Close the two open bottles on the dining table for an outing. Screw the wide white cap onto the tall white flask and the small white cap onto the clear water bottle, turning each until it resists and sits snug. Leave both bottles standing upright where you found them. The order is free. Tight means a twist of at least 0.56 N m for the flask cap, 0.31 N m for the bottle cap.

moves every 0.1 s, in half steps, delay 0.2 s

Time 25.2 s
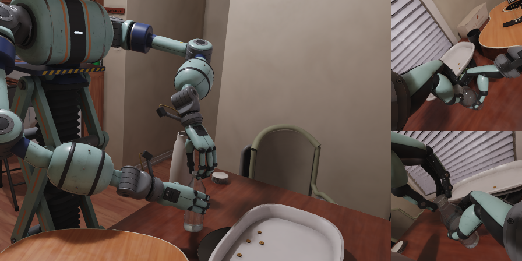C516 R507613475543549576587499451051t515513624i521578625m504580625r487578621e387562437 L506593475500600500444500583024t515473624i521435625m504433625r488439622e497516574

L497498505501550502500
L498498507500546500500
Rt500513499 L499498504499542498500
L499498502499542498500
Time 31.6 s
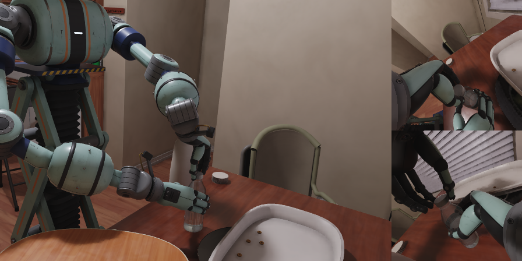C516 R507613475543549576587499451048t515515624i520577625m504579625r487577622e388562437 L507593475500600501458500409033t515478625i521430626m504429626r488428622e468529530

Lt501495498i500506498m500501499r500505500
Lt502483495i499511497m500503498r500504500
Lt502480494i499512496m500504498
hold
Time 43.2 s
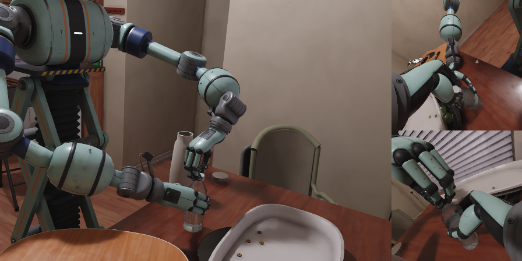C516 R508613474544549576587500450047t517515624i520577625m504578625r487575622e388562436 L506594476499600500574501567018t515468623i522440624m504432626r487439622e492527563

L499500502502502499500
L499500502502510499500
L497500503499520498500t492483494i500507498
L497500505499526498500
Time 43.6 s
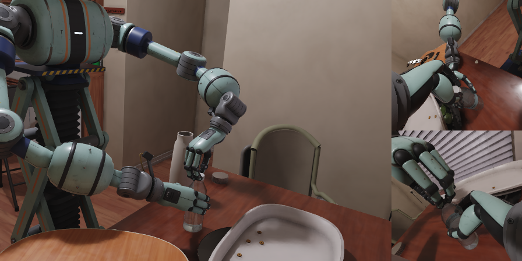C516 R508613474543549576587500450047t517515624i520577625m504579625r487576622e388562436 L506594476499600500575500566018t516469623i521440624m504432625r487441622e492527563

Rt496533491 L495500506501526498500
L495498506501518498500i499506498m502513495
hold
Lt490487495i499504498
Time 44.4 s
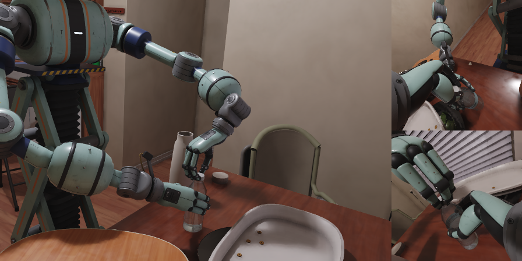C516 R508613474544549576587500450047t516515624i520577625m504579625r487576622e388562436 L506594476499600500586501551015t517467623i521441624m505432625r487441621e488527555

L491498513502518499500
L491498513502518499500t490489496i499503499
L489498512501514498500t490490496m500512495
hold
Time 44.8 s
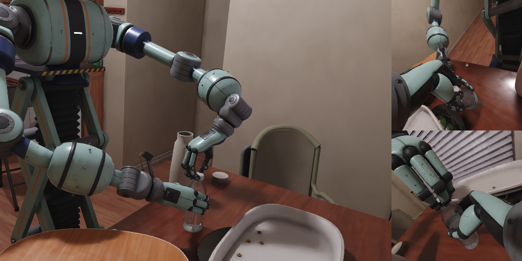C516 R507613474543549576587500450047t516515624i520577625m504578625r487576622e388562436 L506594477499600500591501542014t518466623i522441624m505432625r487442621e487527553

Lt490491497r501500500
Li500503499m500511496
Lt494493498i500502499m500509497
L493496506t497497499i500501500m500503499r500501500
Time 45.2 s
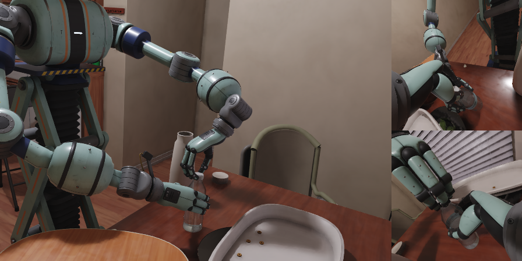C516 R507613474543549576587500450047t515515624i520577625m504578625r487576622e388562436 L506594478499600500592501538014t519466623i521441624m505433625r487441621e486527551

Lt500500499i500499500m501500500r499500500
L492496507t499501500m500499500r500499500
Li500499500m500499500r500498500
L493498506499490498500t497502501r500498500
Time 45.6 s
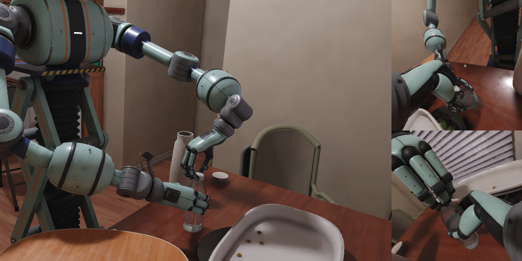C516 R507613474543549576587500451047t515515624i520577625m504579625r487576622e388562436 L506594477499600500592501538016t521466622i521440625m505431625r487441621e485527549

L495498506499478498500t497504501i500497500m500498500r500496500
L495498506499470498500t496510501i500491500m500494500r500492500
L497496503499464498500t495515501i499485500m500490500r501490500e508500514
L500496500499450498500t496511501i499485500r501489500
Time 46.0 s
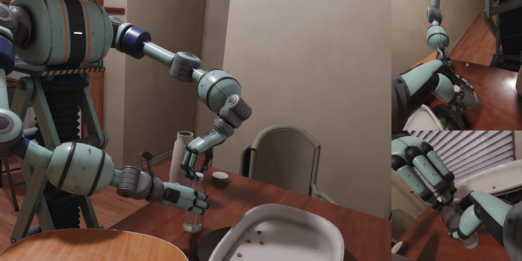C516 R507613474543549576587500451047t514515624i520577625m504579625r487576622e388562436 L506594477499600500588500547021t520469623i521437625m504429625r487438621e487527552

L500494500499434498500i499491500m500497500r500492500
L499496502498426501500t499501500i500499500m500502500
L498496501498422501500i500503501m500504500r500498500e517488543
L498496501498428501500m500504500
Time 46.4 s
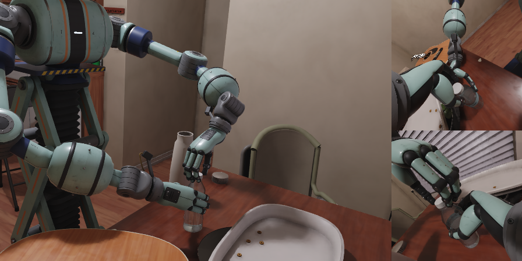C516 R507613475543549576587500451048t513515624i521577625m504579625r487577622e388562436 L507594476500600501563499578045t515482624i520422625m504421625r487426621e493526565

Rt500533492i500482496 L496494499498440501500
L494494500498446501500
L494496502498448501500e504466491
L492496502501452502500
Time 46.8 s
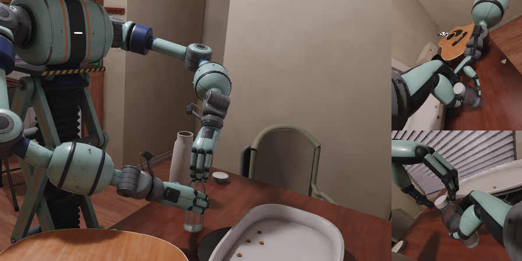C516 R507613475543549576587500451047t513515624i521577625m504579625r487577622e388562436 L507594476500600501518499598041t515481624i520425626m504425625r488424621e497520576

L492496502501460502500e497490484
L492498500500478500500
hold
hold
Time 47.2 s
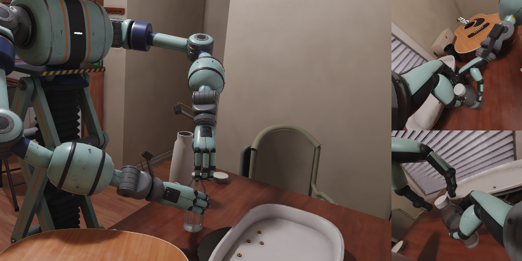C516 R507613474543549576587500451048t513515624i521576625m504579625r488577622e388562436 L507594476500600500488500599041t515481624i520425626m504425625r488424621e498511576

hold
Rt501533491 L493498506t500498500i501504500m500503500r500503500
L492496507t500494500i501508500m500506500r500506500
Lt500491500i500510500m500509500r500509500
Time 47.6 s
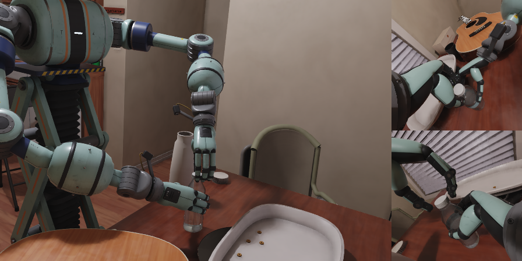C516 R507613474543549576587500451048t513515624i521576625m504579625r488577622e388562436 L507594476500600500485500599041t515481624i521425626m504425625r488425621e498512576

Lt500489500i500506500m500510500r500510500
Lt500491500i500500499m500505500r500505500
Rt502533492 Lt500500499i500504499m499500500r500505500
L495500504t501489496i499512497m500503498r500504500
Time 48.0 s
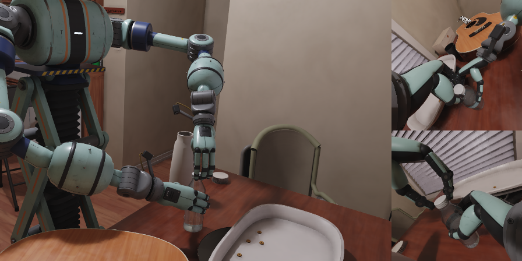C516 R507613475543549576587500451048t514515624i521576625m504579625r488577622e388562436 L507594476500600500485500599026t515474624i521432626m504434626r488433622e498511577

Lt502478492i499519495m500508496
Lt503469488i499522493m501510496
Lt502475491i499518494m500508497
Li499518494r500501500
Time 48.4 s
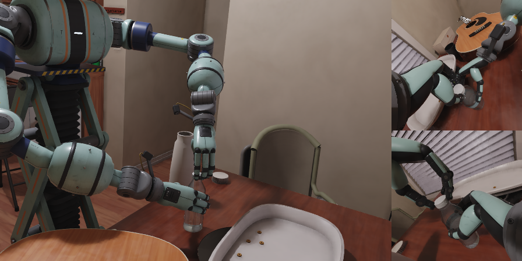C516 R507613475543549576587500451048t514515624i521576625m504579625r488576622e388562436 L507594476500600500485500599023t515472624i521433626m504435625r488439621e498512577

Lt503475491i499519494
L495498504500508500500i499520494m501508497
L497498503500520500500
L497500503499528498500
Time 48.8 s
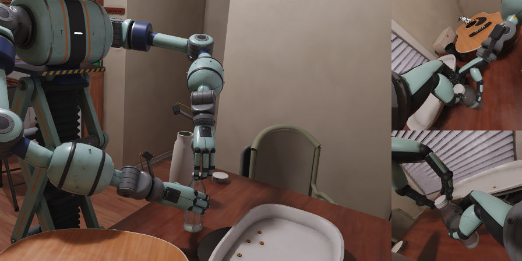C516 R507613474543549576587500451048t514515624i521576625m504579625r488576622e388562436 L507594476500600500486500599023t515471624i522433626m503435625r488440621e498512577

L497500503499534498500t501473490i498521493
L497500503501536498500
L497502503502538499500
L496502501500538500500t498474491
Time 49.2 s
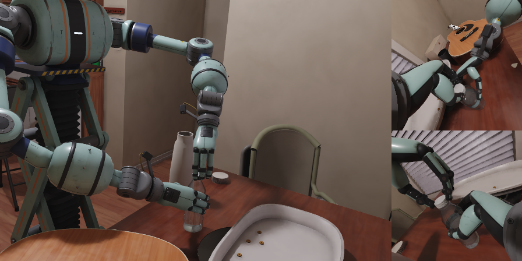C516 R507614474543549576587499451048t515515624i521576625m504578625r488576622e388562436 L507594476500600500508500600022t518471624i521432626m504436625r488440621e498515577

L496502501499538498500
L495502504501538498500t493475491m501505498e484532453
L493502504502538499500
L493502504502534499500t490477491i501520493m501503499
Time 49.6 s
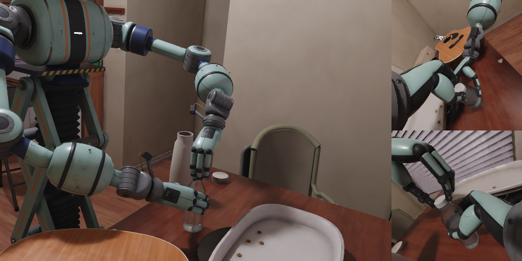C516 R507614474543549576587499451048t515514624i521576625m504578625r488576621e388562436 L507594475500600500531500595021t522471624i520432626m504437624r488440621e496522575

L493502504502528499500t489478492i501520494
L493502504502518499500t488478492i501521493m501502499
Lt488478492m501504499
L495502506t487478492
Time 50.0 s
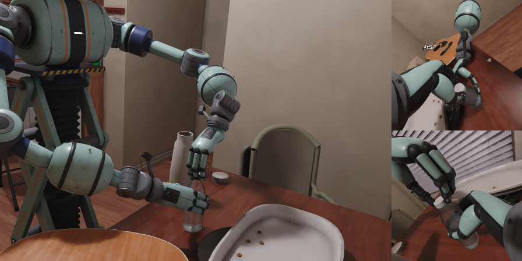C516 R507614474544549575587499450048t516513624i521575625m504577625r488575621e388562436 L507594475499600500552500586021t522471624i521432626m504437624r488440621e495525571

hold
L495502506501504498500t486477491
Rt500535491i500484497m500491498 L495502506501514498500
L495502506502524499500t485477491
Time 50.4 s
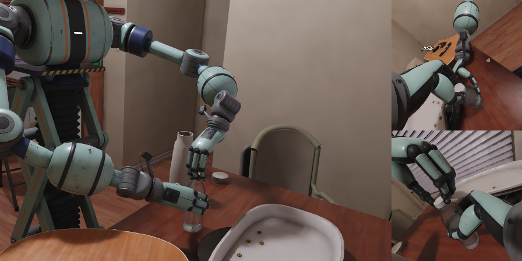C516 R507614474544549575587499450048t516513624i521575625m504577625r488575621e388562436 L507594475499600500554501584021t522471624i521432626m504437624r488440621e494525570

L493502504502528499500
L493502504502528499500
hold
L493502506501510498500
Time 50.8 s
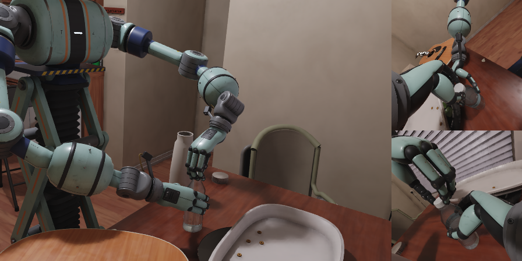C516 R507614474544549575587499450048t517513625i521576625m504577624r488574621e388562436 L507594475499600500565501576022t521471624i521432626m504437625r488440621e493526566

Rt498535491m500492499
hold
Rt498527495i500488498m500494499r500497500 Lt494483494i500516495m501504498
Rt499509499i500496499m500498499r500499500 Lt496494499i500505499m500502500
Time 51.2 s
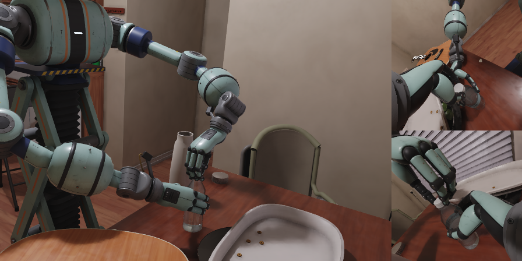C516 R507614474544549575587499450048t517513625i521576625m504577624r488574621e388562436 L507594475500600500569500572022t521471624i521432626m504436625r488440621e492526564

Rt500499500i500501500m501500500r500501500 Lt499500500i500499500m500499500
Rm500501500 L495500506502502499500t498501500r500499500
Rt500501500i500501500m500501500r500501500 L495500506t498501500i500499500m500498500r500498500
Rt500501500i500501500m500501500r500501500 Lt498501500
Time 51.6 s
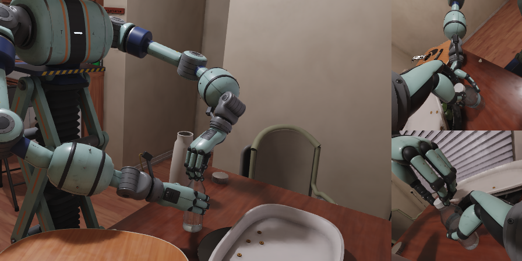C516 R507614474544549575587499450052t517510625i521577625m504578625r487575621e388562436 L507594475500600500570500572024t523472624i521430626m503436625r488440621e492526564

Rt500499500i500503500m500503500r500503500 Lt499503500i500498500m500496500r500496500
Rt500496499i500507500m500507500r500509500 Lt497507500i500495499m501491500r500491500
Rt499493499i500510500m500511500r500513500 Lt495510500i500492499m501488500r500487500
Rt499492499i500511500m500511500r500513500 Lt495509500r500489500
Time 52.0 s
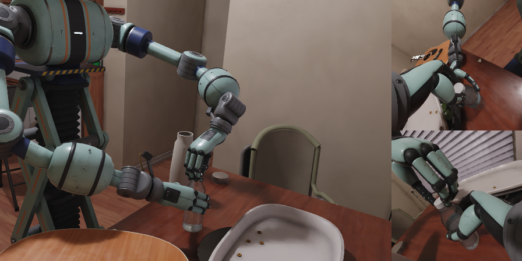C516 R507613475543549576587499451055t517509625i521579625m504580625r487577621e388562436 L507594475500600500570500572028t521474624i521429626m503434625r488438621e492527564

Rt499492500i500510500m500511500r500511500 Lr500491500
Rt499495500m500506500r500506500 Li500499500
Rm500502500 Lt499501500r500497500
Rt500500501 Li500501500
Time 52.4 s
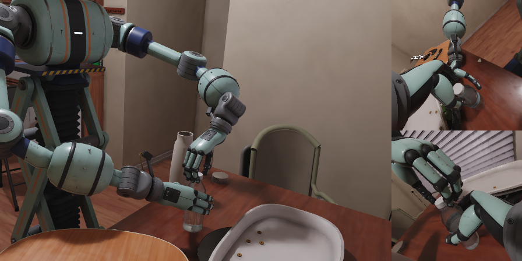C516 R507613475543549576587499451079t516500624i521593625m504594625r487594621e388562436 L507594476500600501570500572048t516484624i521421625m504422625r488423622e492527564

hold
Rt500501500
hold
hold
hold
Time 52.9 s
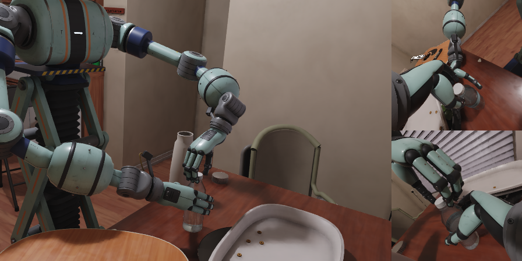C516 R507613475543549576587499451081t515499625i521594625m504595625r487595621e388562436 L507594476500600501570500572048t516485624i521422625m504422625r487422622e492526564

hold
hold
hold
L497496503
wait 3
R486482496t500498500i500502500m500502500r500502500 L497464503500486500500t499503500i500496500m500496500r500496500
R480474483t500494500i500506500m500505500r500506500 L498434507500472500500t499507500i500493500m500493500r500492500e514466519
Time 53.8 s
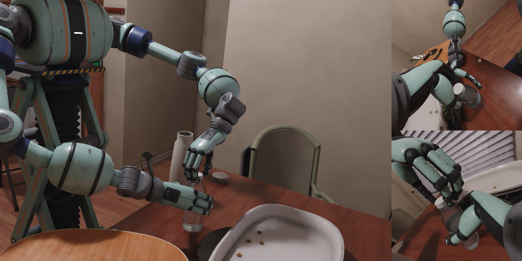C516 R507613475543549576587499451080t515499624i521594625m504595625r487595621e388562436 L507594475500600500570500572048t516485624i521422625m504422625r487422622e492526564

R475468472t500491500i500506501m500509501r500509500 L506424527498466499500t500510500i500490500m500490500r500490500e524456545
R473468472t500491499i500509499m500510500r500509500 L511436551498466499500t500511500i500489500m500489500r500489500
R472466469 L519454578500470500500t500512500i500489500m500489500r500489500
R470466469m500503500r500503500 L522474596501474502500t500512500i500490500m500489500r500489500
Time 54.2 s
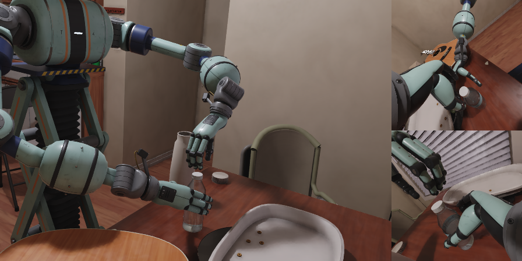C516 R504610469543549576587499451095t515491624i521601625m504602626r487602622e384560433 L508582479500600500555500584064t515493624i521413625m504413625r487413622e496519572

R465464473 L524490603501480502500t500510500i500494501m500490500r500491500e504496584
R458464483 L525496605500482500500i500496500r500494500e499496582
R454464499502500499500 L525496605500484500500i500496500m500497500e495500574
R449468517504500499500 L525496605500484500500e489502576
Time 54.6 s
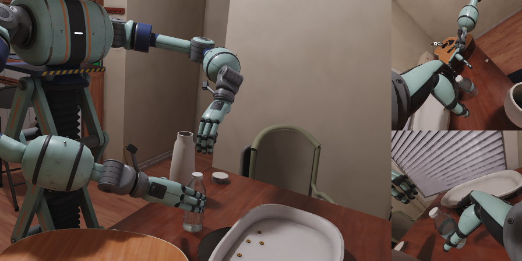C516 R498604462543549576587499451096t515488623i521602625m504607625r487607622e377557428 L513578498500600500539500592091t515507624i521401626m504400625r487400622e499514594

R449472534504500499500e472502496 L525496605500484500500
R454476541504500499500 L524498603501484502500
R451480548506500498500 L526498605501482502500
R455480546505500496500 L525498605502482499500
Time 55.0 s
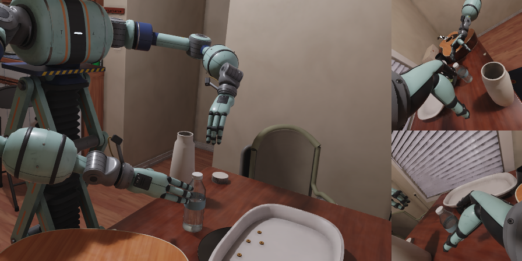C516 R488599464543547577587500451096t515488623i521602625m504607626r487607622e369553423 L520577520501600499527500596095t515508624i521398625m504398625r487398622e496512616

R457484544503500497500 L526496603502484499500
R459486543503500497500 L524498603500484500500
R460486543505500496500 L526500605500484500500e474496545
R463484544506500498500 L525500601500482500500
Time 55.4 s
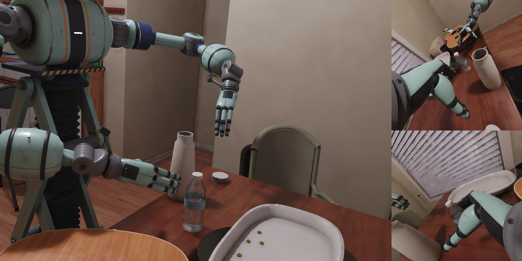C516 R479596472544545578587500450096t515488623i521602625m504607626r487607622e357562428 L526577542500600500515500599095t515508624i521398625m504398625r487398622e489511633

R461486545506500498500 L525512599502480499500
R461486545505500496500 L521534592502478501500
R466486547505500496500 L515562566500476500500
R472486548505500496500 L507586540500478500500
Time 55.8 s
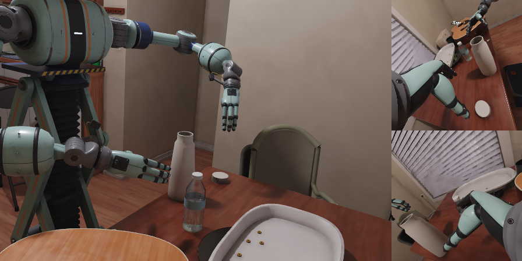C516 R472593480545541579587500450096t515488623i521602625m504607626r487607622e348568434 L531579563500600500501500600095t515508624i521398625m504398625r487398622e480510647

R490488543505500496500 L499598511500480500500
R509490537505500496500 L495602491502482499500e533532455
R524492524 L492596479501484498500
R531494514504498499500 L492590479499484498500
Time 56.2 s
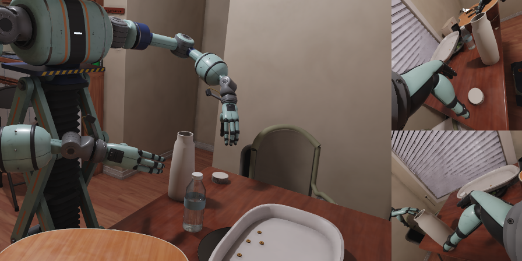C516 R468591489547537580587500450096t515488623i521602625m504607626r487607622e343573442 L533598570499600500485500599095t515508624i521398625m504398625r487398622e478514649

R529496508 L489578484500488500500
R525496507502500499500 L493560490500490500500
R514496506 L494532493499494498500
hold
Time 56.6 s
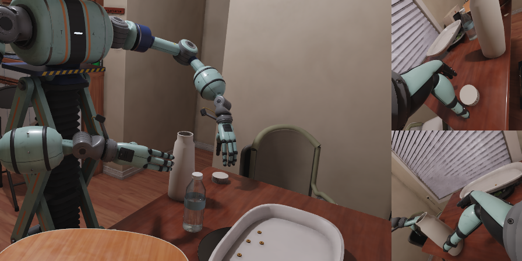C516 R475590492546535582587500451096t515488623i521602625m504607626r487607622e349576444 L532616566499600500475500597095t515508624i521398625m504398625r487398622e482521643

hold
hold
hold
hold
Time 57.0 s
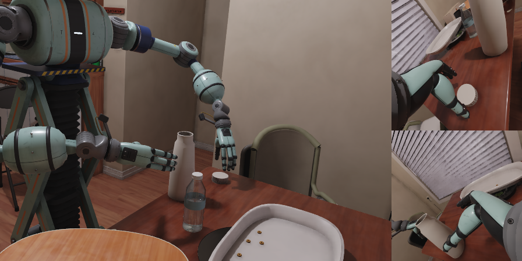C516 R476589492547535581587500450096t515488623i521602625m504607626r487607622e351577445 L532619565500600500473500596095t515508624i521398625m504398625r487398622e483523641

R497500503
hold
R497500503
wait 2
R506510519 L494522500t500497500m500502500r500501500
R517520537 L491546498t500494500i500503500m500505500r500505500
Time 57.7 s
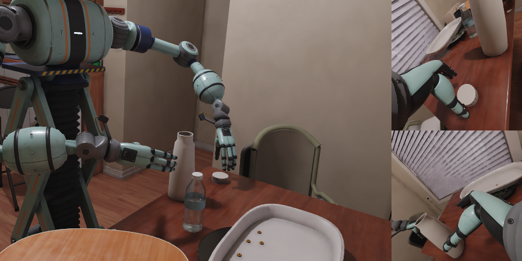C516 R476590492547535581587500450096t515488623i521602625m504607626r487607622e351577445 L532619565500600500473500596095t515508624i521398625m504398625r487398622e483523641

R523530552 L492554500t500491500i500507500m500509500r500508500
R526532555 L498544501t500490500i500509500m500510500r500510500
R526532553 L496536501t500489500i500510499m500511500r500510500
R522526546 L496526501502500499500t500489500i500510500m500511500r500511500
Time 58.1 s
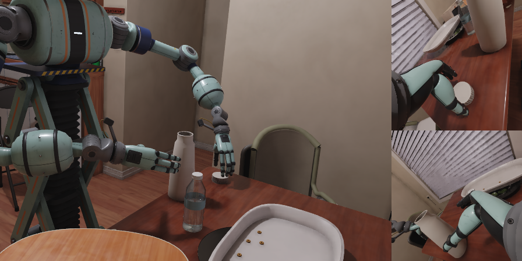C516 R480594498546534582587500450096t515488623i521602625m504607626r487607622e355580451 L531627565500600500473500596084t515502624i521402626m504403625r487403622e483528639

R516522539 L496514501t500494500i500510500m500511500r500511500
R513518532 Lt500495500i500506500m500505500r500505500
R511514524 Lt500501500i500505500m500499500r500504500
R508510521 Lt500494500i500501500m500501500
